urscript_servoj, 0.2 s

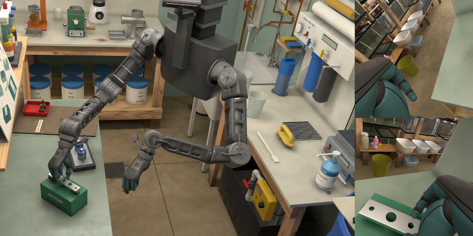R joints 40 10 -36 63 29 -53 23, 685 -69 118, -3 25 -97, 99 14 0, 13, tips 15 27 124, 16 66 125, 6 44 71, -10 40 63. L joints 30 38 -43 110 18 -82 56, 553 202 188, 1 1 -100, -98 -18 -1, 16, tips 15 -25 124, 15 -69 126, 7 -43 74, -10 -40 66. Torso joints 631. Base. Camera 1422 1078 1342, -66 -52 -54, -68 73 12
servoj([0.7015, 0.1761, -0.6360, 1.0955, 0.5142, -0.9300, 0.4027]) # right
rq_move(220) # right
set_thumb([0.015, 0.027, 0.124]) # right
set_index([0.016, 0.066, 0.125]) # right
set_middle([0.006, 0.044, 0.071]) # right
set_ring([-0.010, 0.040, 0.063]) # right
servoj([0.5189, 0.6716, -0.7483, 1.9115, 0.3095, -1.4276, 0.9694]) # left
rq_move(214) # left
set_thumb([0.015, -0.025, 0.124]) # left
set_index([0.015, -0.069, 0.126]) # left
set_middle([0.007, -0.043, 0.074]) # left
set_ring([-0.010, -0.040, 0.066]) # left
set_torso([0.631])
set_base([0.000, 0.000, 0.0000])

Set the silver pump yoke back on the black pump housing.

servoj([0.7015, 0.1797, -0.6344, 1.1069, 0.5145, -0.9390, 0.4053]) # right
rq_move(255) # right
set_thumb([0.017, 0.046, 0.119]) # right
set_index([0.019, 0.048, 0.119]) # right
set_middle([0.006, 0.044, 0.068]) # right
set_ring([-0.010, 0.040, 0.061]) # right
set_middle([0.006, -0.043, 0.074]) # left
